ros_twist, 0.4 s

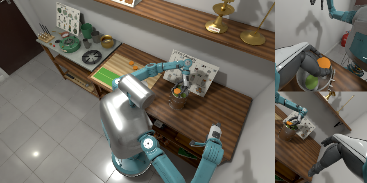R 381 -360 417, 23 13 -97, 84 48 26, 96, tips 15 -12 123, 21 106 124, 4 106 125. L 492 58 220, -64 0 -77, 0 100 1, 30, tips 15 -16 124, 16 -77 125, 6 -44 63. Base. Camera -64 -475 1296, 21 52 -83, 90 -44 -5

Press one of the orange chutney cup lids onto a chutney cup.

right_twist: {linear: {x: 0.000, y: 0.000, z: 0.000}, angular: {x: 0.00, y: 0.00, z: 0.00}}
right_gripper: {position: 0.096}
right_thumb: {thumb_x: 0.000, thumb_y: 0.000, thumb_z: 0.000}
right_index: {index_x: 0.000, index_y: 0.000, index_z: 0.000}
right_middle: {middle_x: 0.000, middle_y: 0.000, middle_z: 0.000}
left_twist: {linear: {x: -0.001, y: -0.002, z: -0.004}, angular: {x: -0.01, y: 0.00, z: 0.00}}
left_gripper: {position: 0.015}
left_thumb: {thumb_x: 0.000, thumb_y: 0.000, thumb_z: 0.000}
left_index: {index_x: 0.000, index_y: 0.000, index_z: 0.000}
left_middle: {middle_x: 0.000, middle_y: 0.000, middle_z: 0.000}
cmd_vel: {linear: {x: 0.000, y: 0.000}, angular: {z: 0.000}}
